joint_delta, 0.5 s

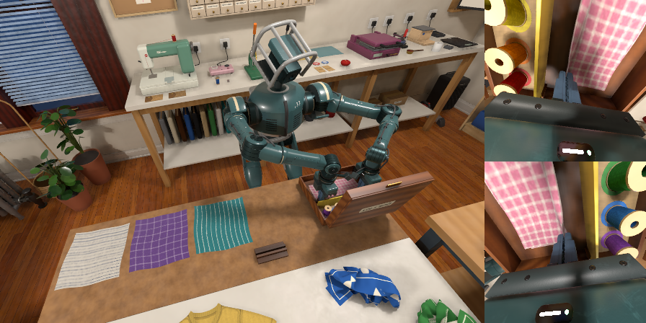R joints 100 0 -108 78 -77 75 -15, 452 64 31, 0 0 -100, 100 0 0, 2. L joints 84 54 -87 104 86 -89 -41, 456 256 31, 0 1 -100, -100 1 0, 2. Torso joints 242. Base. Camera 979 -374 864, -71 13 -69, 24 97 -6

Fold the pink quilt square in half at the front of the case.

R494497498488498498492498 L497495499492496504497503 B500500500
